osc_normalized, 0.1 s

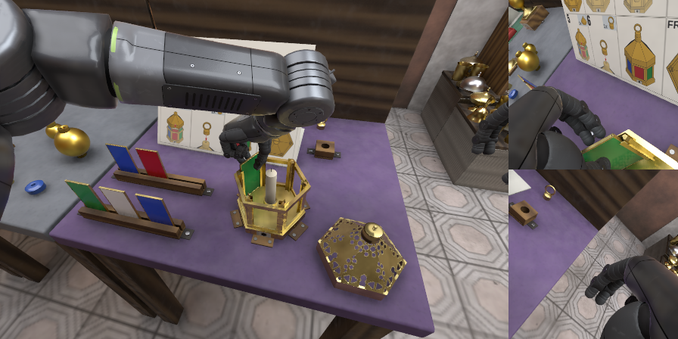R 490 -316 204, 0 0 -100, 100 1 0, 48, tips 15 15 125, 23 78 126, 6 79 126, -10 40 66, -21 39 60. L 551 64 121, 3 2 -100, -56 -83 -3, 19, tips 15 -29 124, 24 -64 125, 6 -64 126, -10 -40 66, -21 -39 59. Base. Head 6 32. Camera 190 8 451, 71 10 -70, 11 -99 -3

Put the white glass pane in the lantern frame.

[0.000, 0.000, 0.000, 0.000, 0.000, 0.000, -0.01, 0.000, 0.000, 0.000, 0.000, 0.000, 0.000, 0.000, 0.000, 0.000, 0.000, 0.000, 0.000, 0.000, 0.000, 0.000, 0.000, 0.000, 0.037, 0.000, 0.000, 0.000, 0.59, 0.000, 0.000, 0.000, 0.000, 0.000, 0.000, 0.000, 0.000, 0.000, 0.000, 0.000, 0.000, 0.000, 0.000, 0.000, 0.000, 0.000, 0.000, 0.000, 0.000]
